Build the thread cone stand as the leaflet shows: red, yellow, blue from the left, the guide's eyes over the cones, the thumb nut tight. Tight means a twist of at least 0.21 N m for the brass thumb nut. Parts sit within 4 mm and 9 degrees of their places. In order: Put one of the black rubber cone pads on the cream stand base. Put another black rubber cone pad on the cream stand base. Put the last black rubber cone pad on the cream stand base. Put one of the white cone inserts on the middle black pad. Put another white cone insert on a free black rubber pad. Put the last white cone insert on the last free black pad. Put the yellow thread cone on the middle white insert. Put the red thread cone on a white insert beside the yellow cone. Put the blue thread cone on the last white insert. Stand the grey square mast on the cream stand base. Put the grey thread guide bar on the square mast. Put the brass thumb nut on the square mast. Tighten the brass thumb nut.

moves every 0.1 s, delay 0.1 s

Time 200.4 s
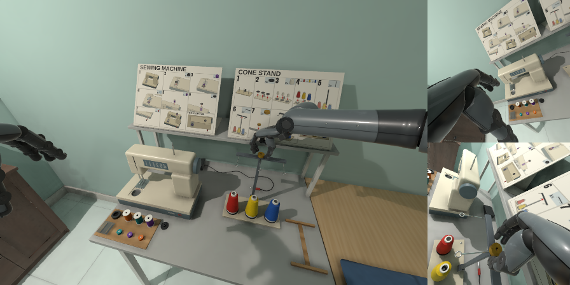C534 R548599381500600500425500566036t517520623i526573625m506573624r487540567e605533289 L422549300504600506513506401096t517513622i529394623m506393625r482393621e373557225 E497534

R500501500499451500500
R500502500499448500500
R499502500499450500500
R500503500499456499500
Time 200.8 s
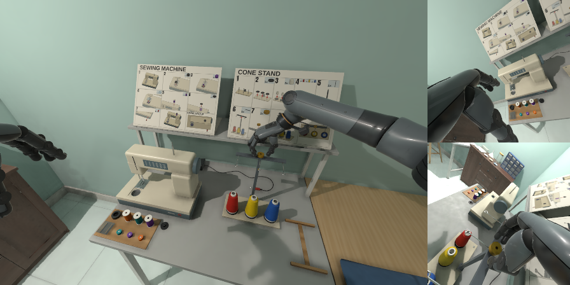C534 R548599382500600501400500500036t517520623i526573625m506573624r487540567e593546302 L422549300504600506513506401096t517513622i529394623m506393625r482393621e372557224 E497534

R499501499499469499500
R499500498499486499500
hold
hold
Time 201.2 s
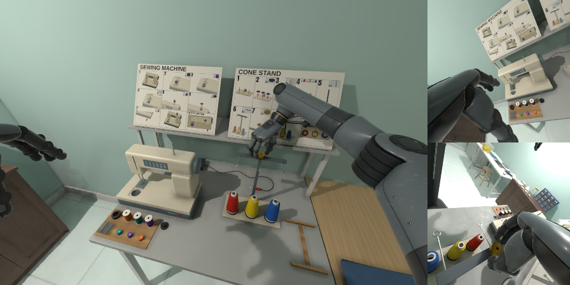C534 R548599381499600500407499464036t517520623i526573625m506573624r487540567e583548307 L422549300504600506513506401096t517513622i529394623m506393625r482393621e373557224 E497534

hold
R500500501
Rt500502500i500497500m500498500
Rt500508500i499491500m500492500
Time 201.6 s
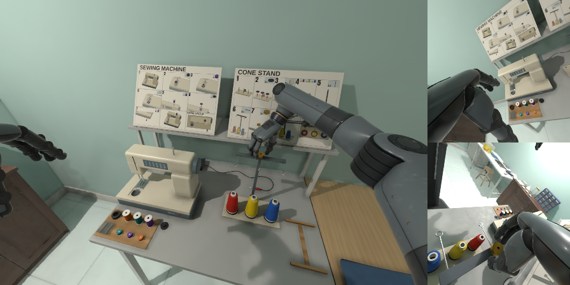C534 R548599382500600500407500464036t517520623i526573625m506573624r487540567e582547307 L422549300504600506513506401096t517513622i529394623m506393625r482393621e373557224 E497534

Rt500511500i499489500m500489500
Rt500502500i500499500m500499500
Rt501508498i500497499m500498499r500500498
Rt501515496i500494498m500495498r500500497
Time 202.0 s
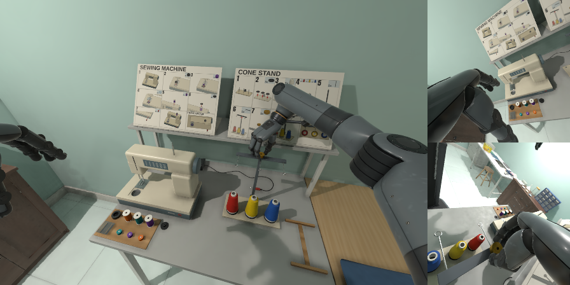C534 R548599382500600500407500464024t517527623i525567625m506567624r487540567e582547308 L422549300504600506513506401096t517513622i529394623m506393625r482393621e373557225 E497534

R500500500500503500500t501517495i499491497m500492497
R500499500500517500500t501516495i499490497m500492497r500500497e524494488
R501499500500533500500t502516495i499490497m500491497r500500497
R502499499501545500500r500500497
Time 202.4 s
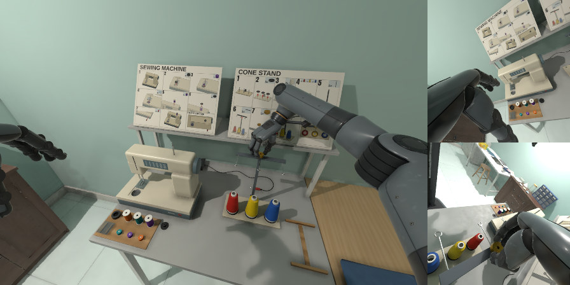C534 R549599382501600500402501481019t516530623i525566624m506566624r487541563e591546303 L422549300504600506513505401096t517513622i529394623m506393625r482393621e373557224 E497534

R501500498501550500500r500500497e546484465
R500500498501549500500
R499500499501546500500m500492497r500501497e522474474
R498500500501543501500
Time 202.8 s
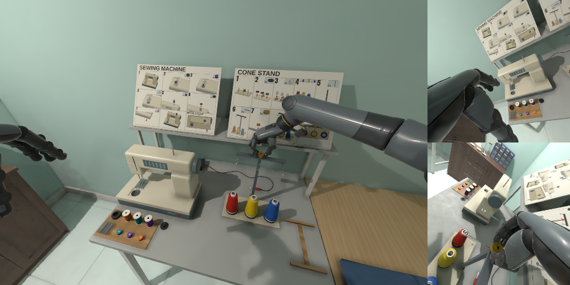C534 R548600382501600500413501549019t516530623i525565624m506565624r487541559e605537291 L422549300504600506513506401096t517513622i529394623m506393625r482393621e372557225 E497534

R499500501501540501500
R500499500501538501500t503517495i499491498r500501499
R500499500501539500500e499487496
R499499501501540500500
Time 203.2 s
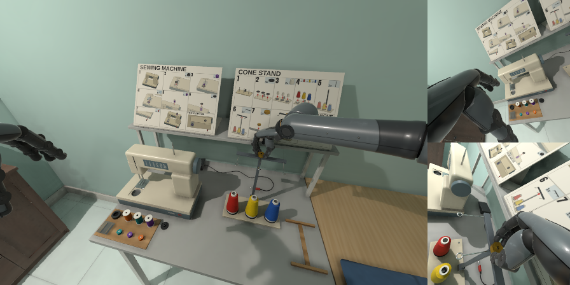C534 R548599381500600499454501589019t516530623i525565624m506565624r487542557e608531286 L422549300504600506513506401096t517513622i529394623m506393625r482393621e373557225 E497534

R498499501501541500500
R499500501501546500500e486498514
R499499501501552500500
R499499502501554500500
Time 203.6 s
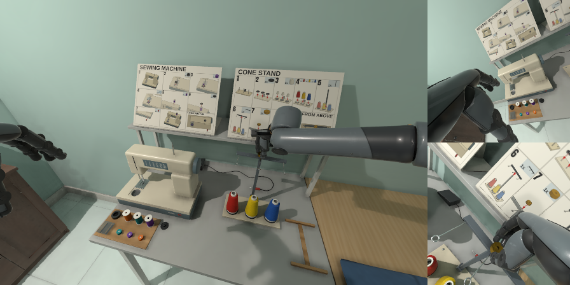C534 R548600382500600500517501599019t516530623i525565625m506565624r486542557e602530291 L422549300504600506513506401096t517513622i529394623m506393625r482393621e373557225 E497534

R499499502501554500500e463500529
R499499501500555499500
R499499500499555499500
R499499500499555500500e454510525
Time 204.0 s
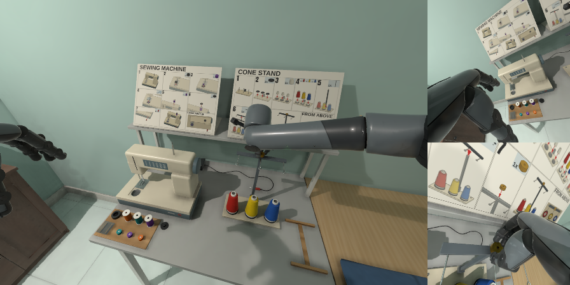C534 R548599382500600501583500556019t516530623i525565625m506565624r486542557e586531303 L422549300504600506513506401096t517513622i529394623m506393625r482393621e373557224 E497534

R500499500500555500500
R500500499499555499500e448512518
R500501498498553500500e442506514
R499500498499547500500e443504508
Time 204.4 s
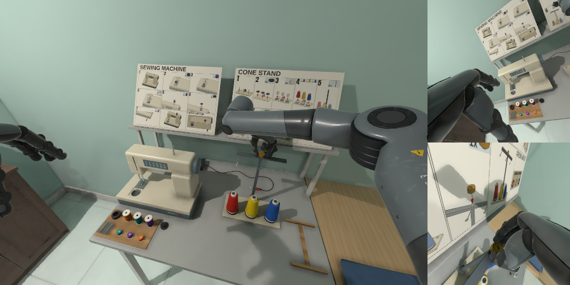C534 R549600383500600500595500469019t517530623i525565625m506565624r486542557e565535311 L422549300504600506513506401096t517513622i529394623m506393625r482393621e373557224 E497534

R499499499500538500500e450513506
R499499500500523500500
hold
R501499499
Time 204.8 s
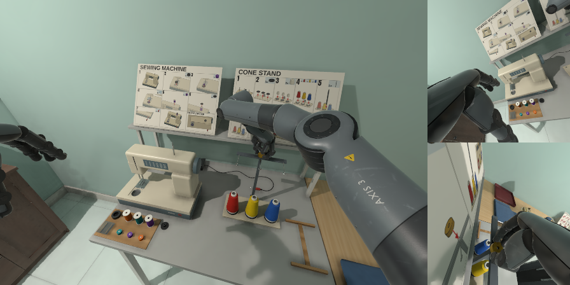C534 R549600383500600500578500437019t517530623i525565625m506565624r486542557e551540312 L422549300504600506513506401096t517513622i529394623m506393625r482393621e373557224 E497534

hold
R500499499500500500500
hold
Rt503513497i499492498m500494498
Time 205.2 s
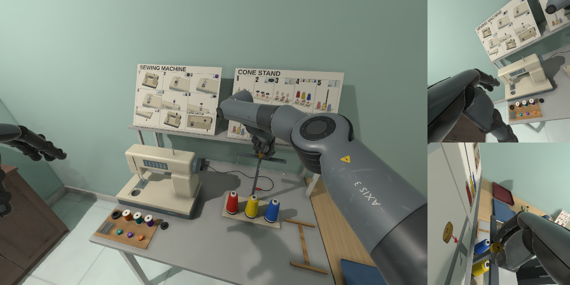C534 R548600382500600500578500437019t517530623i525565625m506565624r486542557e551540312 L422549300504600506513506401096t517513622i529394623m506393625r482393621e373557224 E497534

Rt501505499i500497499m500498499
Rt500499500i500501500m500501500
hold
R500499500t500499500i500502500m500502500
Rt500498500i500502500m500502500
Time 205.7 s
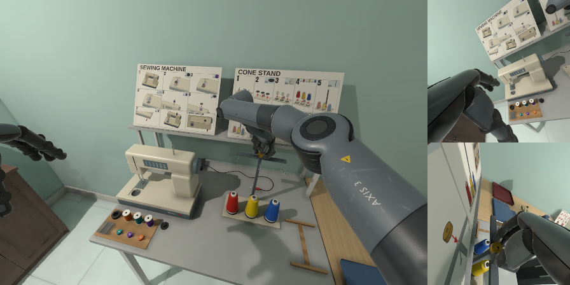C534 R548599382500600500578500437023t517527623i525567625m506567624r486542557e551540312 L422549300504600506513506401096t517513622i529394623m506393625r482393621e373557225 E497534

Rt500495500i501505500m500505500r500500501
Rt500494500i501505500m500505500r500499505
Rt500495500r500499505
Ri500502500r500499505
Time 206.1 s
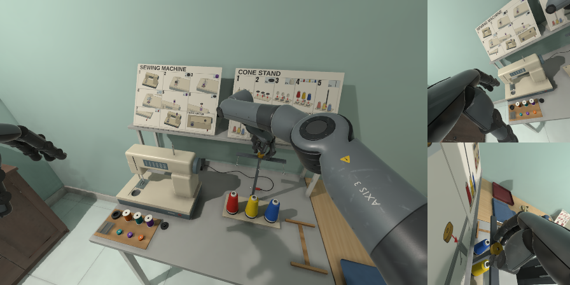C534 R548599383500600500578500437034t517522623i526573625m506573624r487541561e551540312 L422549300504600506513506401096t517513622i529394623m506393625r482393621e373557225 E497534

Rt500498500r500499505
Rr500499504
R500500500500498500500
R500499500500486500500r500500501
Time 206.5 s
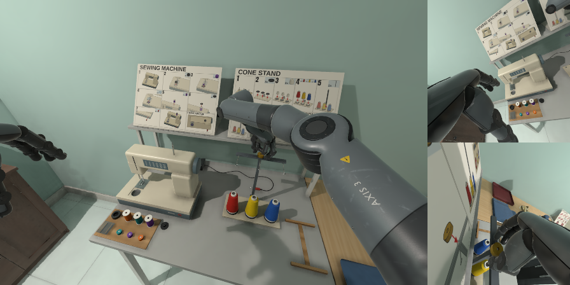C534 R548599383500600500578500437036t517520623i526573625m506573624r487540566e551540312 L422549300504600506513506401096t517513622i529394623m506393625r482393621e373557224 E497534

R500498500500471500500e528470494
R500498500500458500500
R500498499500450500500
R500499499500447501500e542469482
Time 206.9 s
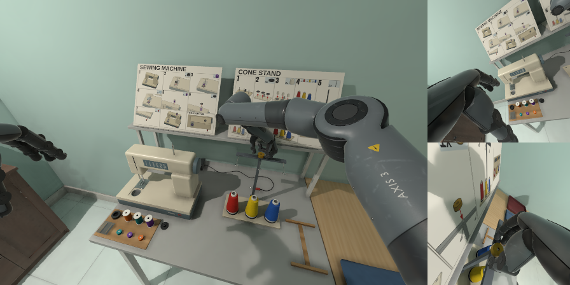C534 R548599383501600500598499480037t517520623i526573625m506573624r487540566e565527308 L422549300504600506513506401096t517513622i529394623m506393625r482393621e373557224 E497534

R499499499500446501500
R499500499500446500500
R500500499500446500500e544488476
R501500499500446501500
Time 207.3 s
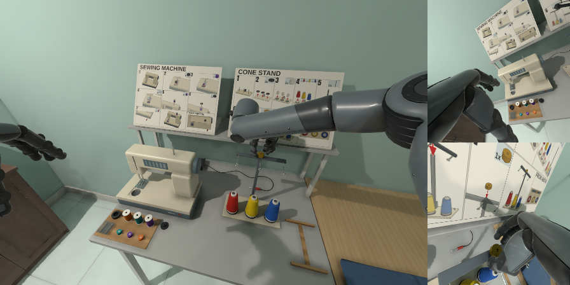C534 R548599382501600500582500557037t517520623i526573625m506573624r487540566e584518299 L422549300504600506513506401096t517513622i529394623m506393625r482393621e373557225 E497534

R501500499500446501500e542498474
R501501498500446500500
R501501499500447500500
R502501500500454501500e520504484
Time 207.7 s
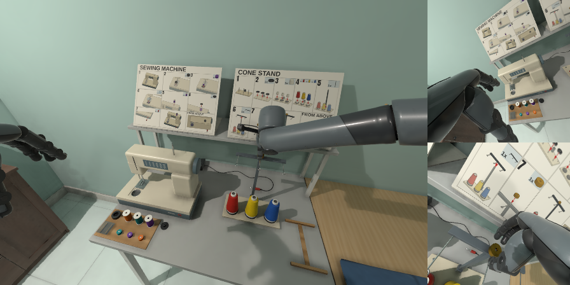C534 R548599381501600500506500600037t517520623i526573625m506573624r487540566e599519289 L422549300504600506513506401096t517513622i529394623m506393625r482393621e373558225 E497534

R501500501499461501500
R501500501499464501500
R501499501500466501500
R501500500500467500500e509520502
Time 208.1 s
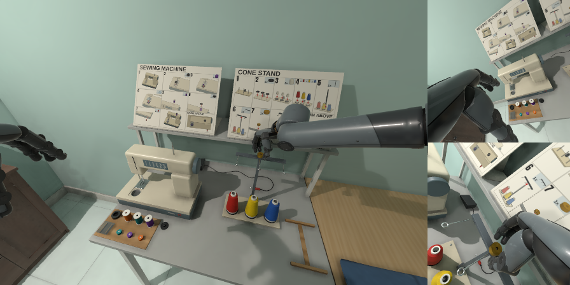C534 R548599381500600499458501591037t517520623i526573625m506573624r487540566e603521287 L422549300504600506513506401096t517513622i529394623m506393625r482393621e373557225 E497534

R501500500500467500500e510531506
R502501500499464500500e506538510
R502500500499458500500e499544516
R501501500499453500500
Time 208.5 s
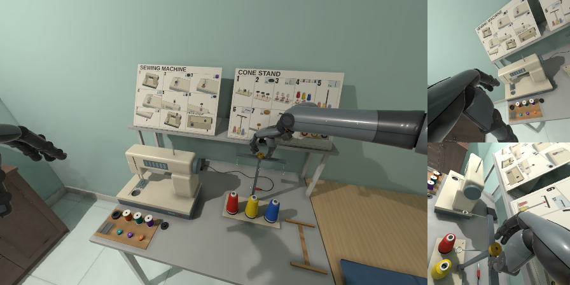C534 R548599382501600500419500558037t517520623i526573625m506573624r487540566e605536291 L422549300504600506513506401096t517513622i529394623m506393625r482393621e372557225 E497534

R501502500499449500500
R499502500499448500500
R499502500499453500500
R499502499499463500500
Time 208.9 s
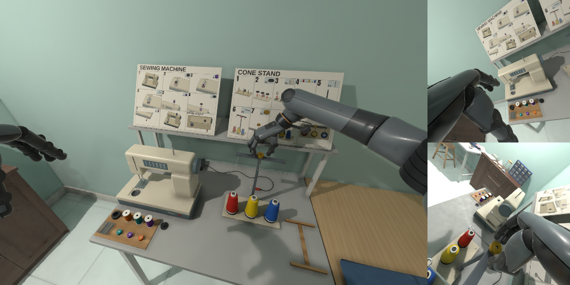C534 R548599382499600501401499489037t517520623i526573625m506573624r487540566e589546304 L422549300504600506513506401096t517513622i529394623m506393625r482393621e373557224 E497534

R500501498499480499500
hold
hold
R501500500500500499500
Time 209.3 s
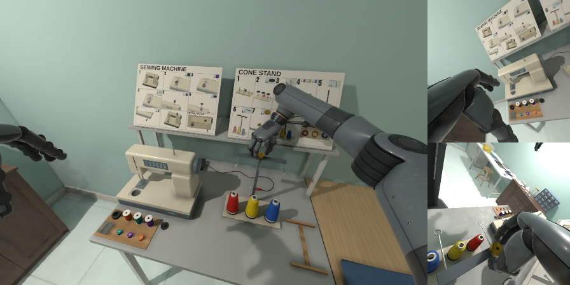C534 R548600381499600500407499464037t517520623i526573625m506573624r487540566e583547307 L422549300504600506513506401096t517513622i529394623m506393625r482393621e373557224 E497534

hold
hold
hold
hold
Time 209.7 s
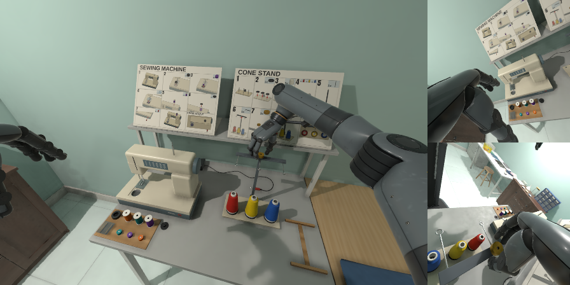C534 R548600382500600500407500464037t517520623i526573625m506573624r487540566e582547307 L422549300504600506513506401096t517513622i529394623m506393625r482393621e373557224 E497534

hold
hold
hold
Ri500498500
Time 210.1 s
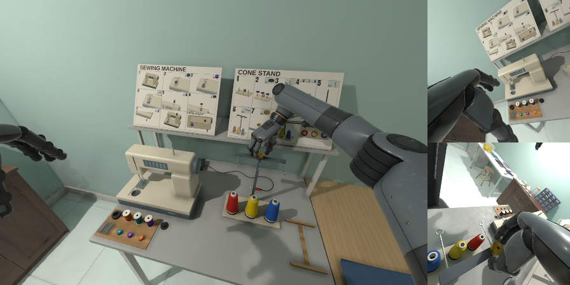C534 R548600382500600500407500464036t517520623i526573625m506573624r487540566e582547307 L422549300504600506513506401096t517513622i529394623m506393625r482393621e373557224 E497534

Rt500506501i499493500m500494501
R500500500t500511501i499489500m500489501
Rt500511500i499494500m500490500
Rt500505500i499495500
Rt501506498i500496499m500498498
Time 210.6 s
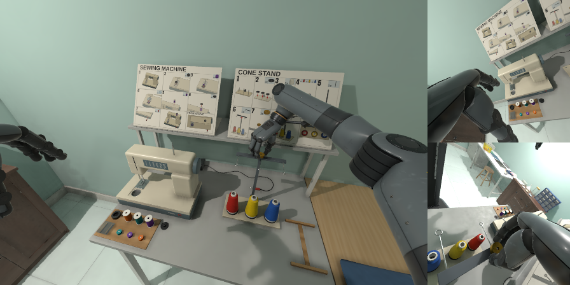C534 R548600382500600500407500464021t516527624i525565625m506565625r487540566e582547308 L422549300504600506513506401096t517513622i529394623m506393625r482393621e373557225 E497534

Rt502513496i499493498m500494497r500500498
Rt502520493i499491496m500492496r500500497
R500500500i499490497m500491497
R500500500500511500500i499490497r500500497
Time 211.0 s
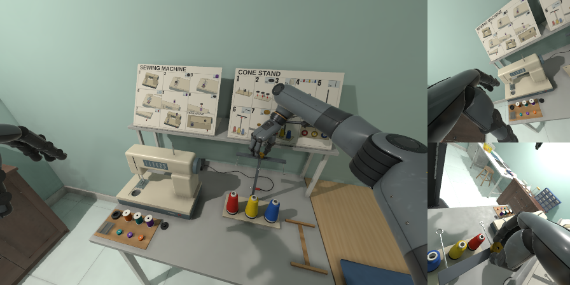C534 R548600382500600500406500466019t516529623i525565625m506564625r487540563e582547307 L422549300504600506513506401096t517513622i529394623m506393625r482393621e373557224 E497534

R500500500500526500500m500491496r500500497
R501500499500540500500e548489472
R501500498501549500500r500500497
R501500498501550500500
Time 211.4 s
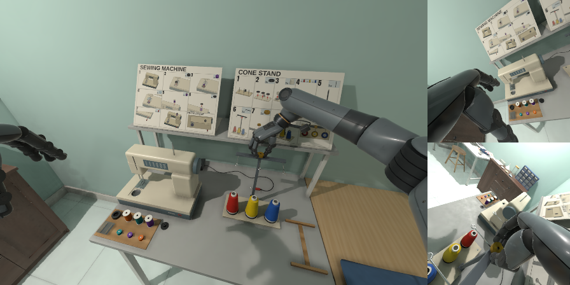C534 R548600382501600500401501517019t516529623i525564625m506564624r487540560e599544297 L422549300504600506513506401096t517513622i529394623m506393625r482393621e372557224 E497534

R500500499501547500500e527477472
R499500500501544500500m500491497r500501498
R499501500501541501500e510477483
R500500500501539501500
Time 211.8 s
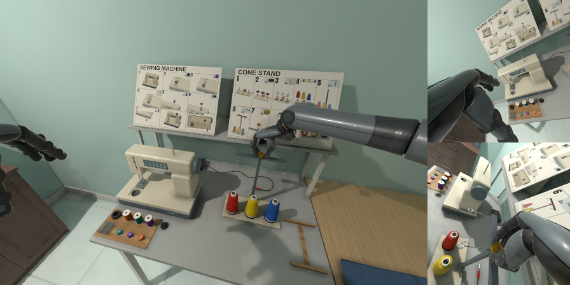C534 R548600382501600500432501573019t516529623i525564625m506564624r487541558e607534288 L422549300504600506513506401096t517513622i529394623m506393625r482393621e373557225 E497534

R500500500501538500500t503519495r500501499
R500500500501538500500e502504499
R500500501501539500500
R500500502501544500500
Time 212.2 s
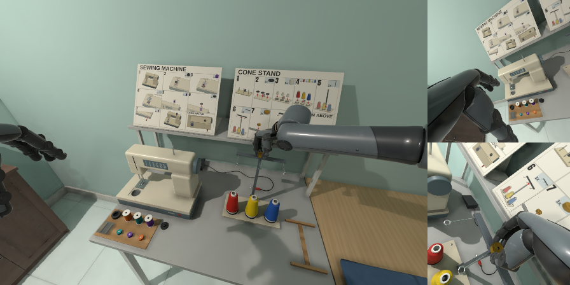C534 R548600382500600499481501598019t516529623i525564625m506564625r487542557e608533287 L422549300504600506513506401096t517513622i529394623m506393625r482393621e373557225 E497534

R499500501501550500500
R498500501501548500500
R499500501501542500500
R500500501500528500500
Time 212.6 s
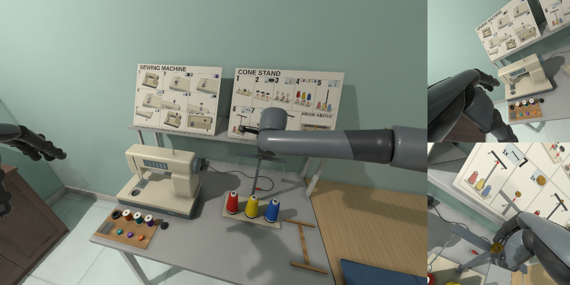C534 R548600382500600501547500588019t515529623i525564625m506565625r487542557e600535295 L422549300504600506513506401096t517513622i529394623m506393625r482393621e373557225 E497534

hold
Rt505519494r500501500
R501500499500501499500
hold
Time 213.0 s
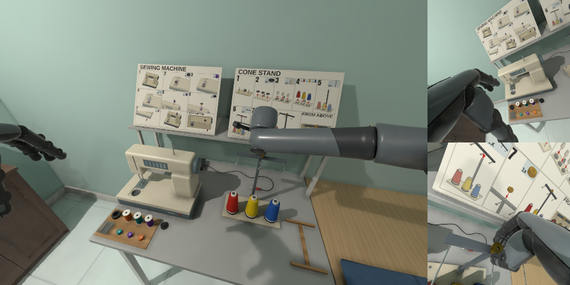C534 R548600382500600500556499583019t515529623i525564625m506565625r486543557e598535297 L422549300504600506513506401096t517513622i529394623m506393625r482393621e372557225 E497534

hold
Rt505517495m500492497
Rt502508498i500496499m500496499
Rt499500500i500501500m500501500
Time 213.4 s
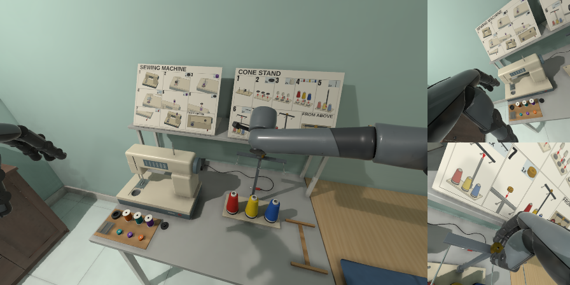C534 R548600382501600500556499583020t515528623i525564625m506565625r486543557e598535297 L422549300504600506513506401096t517513622i529394623m506393625r482393621e373557225 E497534

Rt500499500
Rt500499500i500502500m500502500
Rt501498500i500502500m500502500
Rt501497500i500504500m500504500
R500500500t502493500i501507500m500507500r500498504
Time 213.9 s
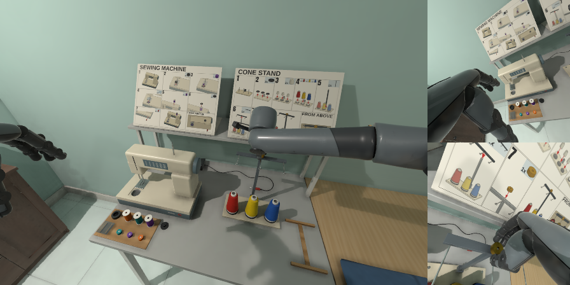C534 R548600382501600500556499583026t515525624i525567625m506568625r486543557e598535297 L422549300504600506513506401096t517513622i529394623m506393625r482393621e373557225 E497534

Rt501495500r500497506
Rt501497500r500498507
Rr500499505
Rr500500504
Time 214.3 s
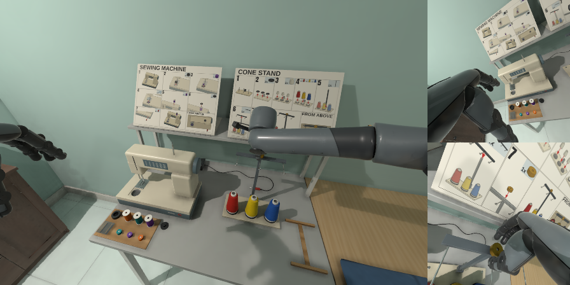C534 R548600382501600500556499583037t516520624i526573625m506574625r487540563e598535297 L422549300504600506513506401096t517513622i529394623m506393625r482393621e373557225 E497534

hold
hold
R500498500500488500500
R500496500499475500500
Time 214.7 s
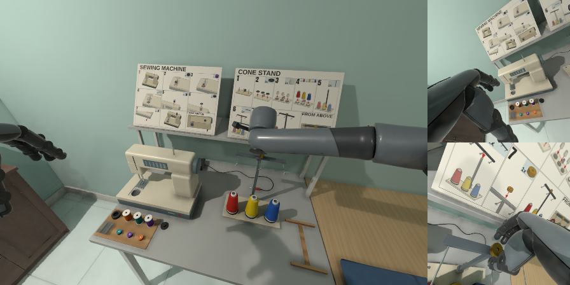C534 R548600382501600500551500586037t516520624i526573625m506574625r487540566e599535296 L422549300504600506513506401096t517513622i529394623m506393625r482393621e373557224 E497534

R502497499499467500500e519495482
R502500498500463501500
R501502499500465501500
R501503500500471500500
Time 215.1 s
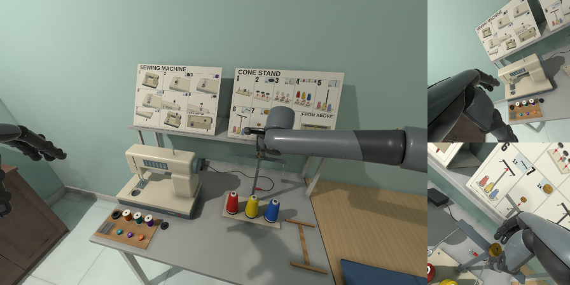C534 R548599382500600500502500600037t516520624i526573625m506574625r487540566e606534289 L422549300504600506513506401096t517513622i529394623m506393625r482393621e372557225 E497534

R500502500500483500500
hold
R500500500500499501500
hold
